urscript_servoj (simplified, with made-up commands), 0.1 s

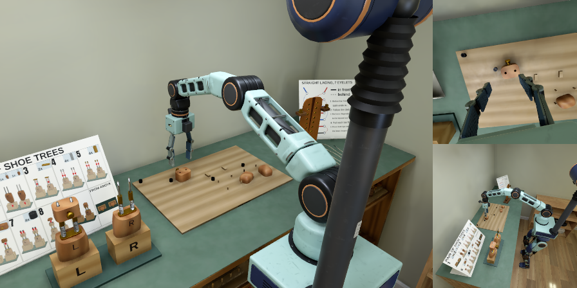R joints 5 65 5 46 -4 70 -10, 707 -37 118, -1 2 -100, 14 -99 -2, 75. Torso joints 438. Base. Camera -309 594 811, 69 -55 -47, -61 -79 3
servoj([0.0955, 1.1258, 0.0925, 0.8012, -0.0718, 1.2235, -0.1677])
rq_move(117)
set_torso([0.438])
set_base([0.000, 0.000, 0.0000])

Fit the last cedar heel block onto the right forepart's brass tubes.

servoj([0.1122, 1.1920, 0.0883, 0.7296, -0.0751, 1.2195, -0.1894])
set_base([0.000, 0.000, 0.0001])
